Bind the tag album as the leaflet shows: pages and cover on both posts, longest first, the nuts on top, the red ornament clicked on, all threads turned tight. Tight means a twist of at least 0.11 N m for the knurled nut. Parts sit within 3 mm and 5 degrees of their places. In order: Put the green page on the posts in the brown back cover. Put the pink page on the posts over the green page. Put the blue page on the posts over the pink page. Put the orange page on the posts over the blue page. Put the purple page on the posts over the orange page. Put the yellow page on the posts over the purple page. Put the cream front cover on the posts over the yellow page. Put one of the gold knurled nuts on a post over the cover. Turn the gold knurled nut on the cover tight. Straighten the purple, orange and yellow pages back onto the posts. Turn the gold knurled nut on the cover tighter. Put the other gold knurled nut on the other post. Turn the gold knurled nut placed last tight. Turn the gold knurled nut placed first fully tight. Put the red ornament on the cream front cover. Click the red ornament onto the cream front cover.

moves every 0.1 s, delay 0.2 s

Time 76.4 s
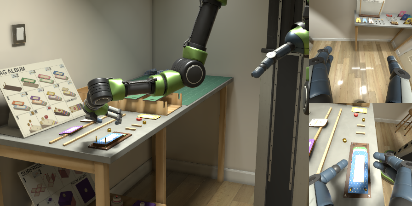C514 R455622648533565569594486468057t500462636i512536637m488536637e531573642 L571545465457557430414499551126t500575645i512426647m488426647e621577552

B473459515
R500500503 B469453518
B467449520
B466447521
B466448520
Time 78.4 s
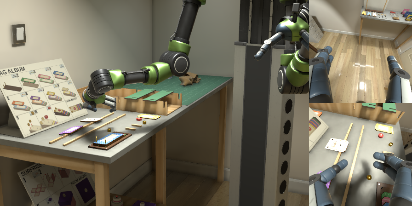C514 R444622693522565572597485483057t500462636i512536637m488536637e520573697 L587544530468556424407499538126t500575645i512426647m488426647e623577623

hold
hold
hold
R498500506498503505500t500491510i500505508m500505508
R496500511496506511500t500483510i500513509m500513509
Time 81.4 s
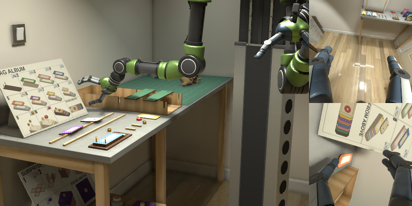C514 R414618763406530515468406487104t500439645i512560647m488560646e541578716 L587544529468556424407499538126t500575645i512426647m488426647e623577623

R473509527461521510500
R479507518470516506500
R486505512478511504500
R492503507486507502500
R496502504491504501500
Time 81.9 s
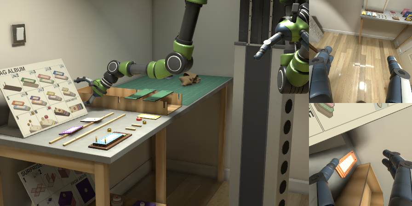C514 R403621775408527529488411545104t500439645i512560647m488560646e527576725 L587544529468556424407499538126t500575645i512426647m488426647e623577623

R498500502
hold
hold
hold
hold
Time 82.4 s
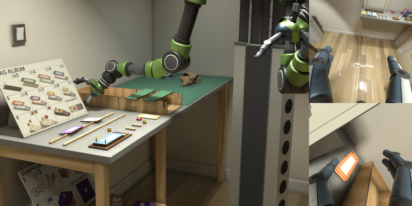C514 R402622777409529530491416554104t500439645i512560647m488560646e524575727 L587544529468556424407499538126t500575645i512426647m488426647e623577623

hold
hold
R501498500
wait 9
R499501501496502501500
R497502501492505502500
R494503502485509503500
R490505503479513503500
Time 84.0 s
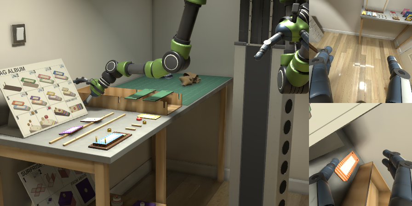C514 R401622777409530530491417555104t500439645i512560647m488560646e524575727 L587544529468556424407499538126t500575645i512426647m488426647e623577623

R487507505471516503500
R485509505465520503500
R483510505461522503500
R484511504460522502500
R485510503463520502500
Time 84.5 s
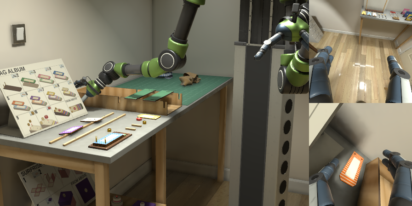C514 R397625778414536536506437578104t500439645i512560647m488560646e519573730 L587544529468556424407499538126t500575645i512426647m488426647e623577623

R488508502467517501500
R491506502474513501500
R494504501481510500500
R496502502487506500500
R499501501492503500500m500502500
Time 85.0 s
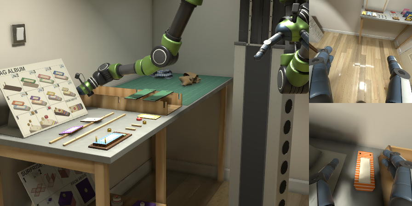C514 R391629779423553536531480593104t500439645i512560647m488559647e511569734 L587544529468556424407499538126t500575645i512426647m488426647e623577623

Rm500501500
R501499500
Rm500501500
hold
hold
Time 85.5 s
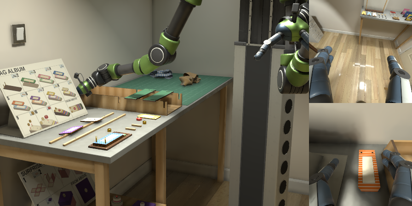C514 R390630779425557534536491593104t500439645i512560647m488560647e508568736 L587544529468556424407499538126t500575645i512426647m488426647e623577623

Rm500501500
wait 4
R501503500499501501500
R501508500498501501500
R501513500
R501515501498500500500
R501516500
R501515500
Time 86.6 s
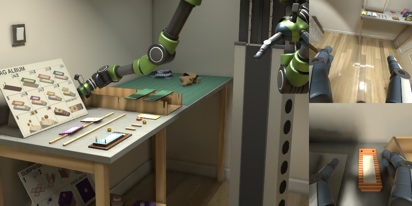C514 R390633779425557534537493593105t500439645i512560647m488561647e508567736 L587544529468556424407499538126t500575645i512426647m488426647e623577623

R501512500
R501509500
R501505500
hold
hold
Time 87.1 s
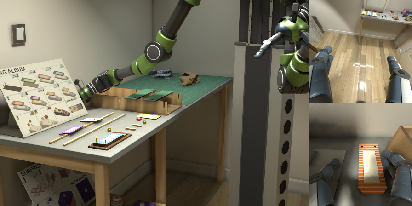C514 R390638779425557533536494593105t500438645i512560647m488561647e504565739 L587544529468556424407499538126t500575645i512426647m488426647e623577623

Rt500500501
hold
hold
R501501500501500500500
R501500500
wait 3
Ri500491500m500492500
Rt500501500i500480502m500480502
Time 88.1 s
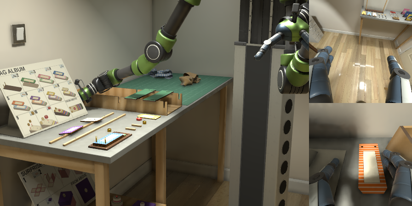C514 R390638779425557533536495593105t500439646i512560647m488561647e504565739 L587544529468556424407499538126t500575645i512426647m488426647e623577623

Rt500517500i500480501m500480501
Ri500482500m500480500
Ri500489499m500480499
Rt500506500m500480498
Rm500481497
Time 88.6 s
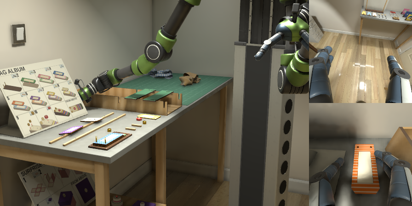C514 R390638780425557533536494593071t500453646i512539647m488543648e504565739 L587544529468556424407499538126t500575645i512426647m488426647e623577623

Rm500482497
Rm500487497
Rm500496499
Rm500508501
Rt500503499m500518502
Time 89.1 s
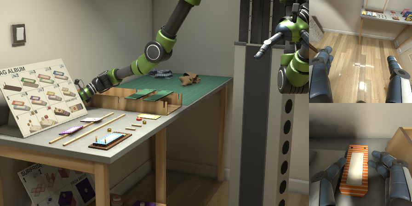C514 R390638780425557534537493593056t500456646i512535647m488523645e504565739 L587544529468556424407499538126t500575645i512426647m488426647e623577623

Rt500507499m500519503
Rt500506499m500519502
R502500501t500500495i500505494m500506494
R502498501t500499493i500504493
R501495501500499500500t500499493i500504493m500498493
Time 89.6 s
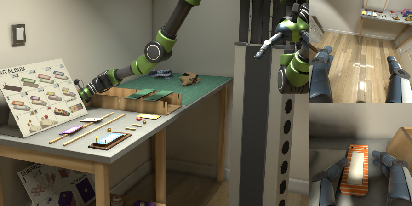C514 R390638779425557533536494593058t500462645i512535647m488539647e504565739 L587544529468556424407499537126t500575645i512426647m488426647e623577623

R497493502504498498500t500501499i500502500m500500501
R494494502507496497500t500509498i500495499m500494499
R494494502507496497500t500500499i500500499m500500499
Rm500500497
R500497500
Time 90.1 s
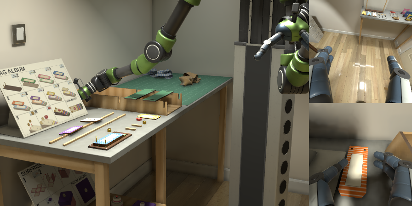C514 R389637780425557534534489593054t500465639i512536641m488536641e504565739 L587544529468556424407499538126t500575645i512426647m488426647e623577623

hold
R501498500
hold
hold
hold
hold
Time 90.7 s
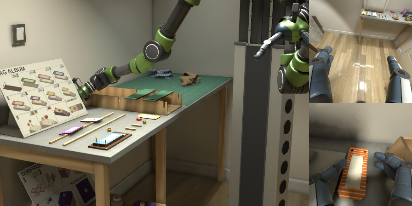C514 R388636780425557534532486594060t500461638i512538639m488538639e503564739 L587544529468556424407499538126t500575645i512426647m488426647e623577623

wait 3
R504501500499506501500t500497504i500504504m500504505
R507504501498511501500t500491507i500512507m500511508
R507506501498511501500t500491507i500512507m500511507
R504506501t500490505i500509504m500509504
R502504501t500494502
Rt500495500
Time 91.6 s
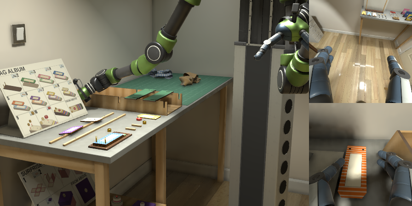C514 R389638781428557540541488591079t500452644i512550646m488548646e504566737 L587544529468556424407499537126t500575645i512426647m488426647e623577623

R501504500t500495500
Rt500495500
Rt500495500
Rt500495500
Rt500495500
R501502499t500495500
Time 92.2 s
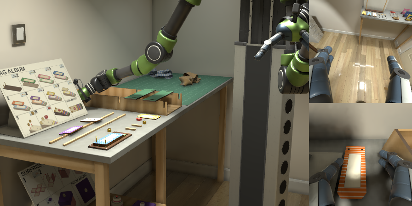C514 R390638781428557541542489590086t500449646i512552647m488551647e504566737 L587544529468556424407499538126t500575645i512426647m488426647e623577623

R501500499t500495500
hold
R501500499t500496499
hold
R502500499
hold
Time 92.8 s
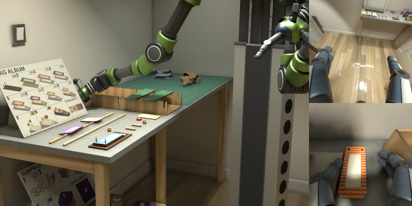C514 R389638781429557541542489590089t500446646i512552647m488551647e505566737 L587544529468556424407499538126t500575645i512426647m488426647e623577623

Rt500499500
Rt500502500i500491500m500491500
Rt500518500
Rt500523500
hold
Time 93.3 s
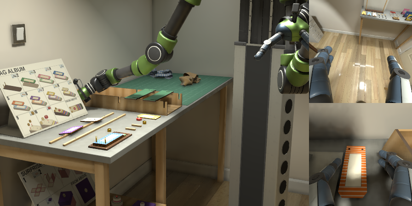C514 R390638780429557541542489590086t500445645i512548647m488548647e505566736 L587544529468556424407499537126t500575645i512426647m488426647e623577623

Rt500512500
hold
Rt500503500
hold
hold
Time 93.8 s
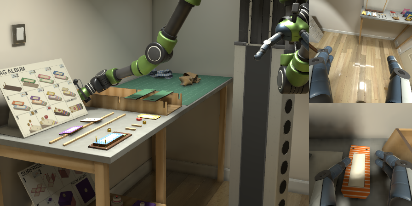C514 R390638781429557541542488590057t500468645i512543647m488543647e505566736 L587544529468556424407499538126t500575645i512426647m488426647e623577623

hold
R501497500t500491493i500496493m500496493
R501496500
R499496501501498499500t500493493i500496493m500497493
R497496502502497499500t500498500i500499500m500499500
R497496503502497499500t500507498i500495499m500495499
R500497501t500500499i500500499m500500499
